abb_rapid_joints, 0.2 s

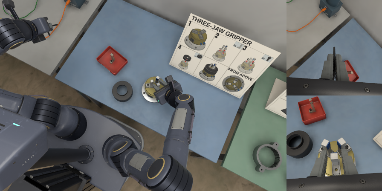R joints 29 5 18 122 36 41 80, 412 -168 1033, 36 62 -70, 86 -50 0, 28. L joints -68 -28 -26 109 -61 87 78, 361 302 1235, 61 21 -77, 60 -76 27, 4. Torso joints 519. Base. Camera 120 -241 1915, 23 12 -96, 46 -89 0
T_ROB_R: MoveAbsJ [28.9,5.1,17.7,122.3,35.9,40.7,79.6], vmax, fine, tool0;
T_ROB_R: g_MoveTo 27.7;
T_ROB_L: MoveAbsJ [-67.7,-28.2,-25.6,109.1,-60.7,87.1,78.0], vmax, fine, tool0;
T_ROB_L: g_MoveTo 4.3;
Set_torso [519.3];
Set_base [0.0,0.0,0.0];

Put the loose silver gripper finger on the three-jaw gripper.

T_ROB_R: MoveAbsJ [28.5,2.9,17.6,121.2,34.7,43.4,82.1], vmax, fine, tool0;
T_ROB_L: g_MoveTo 0.1;
Set_base [0.1,0.0,0.0];
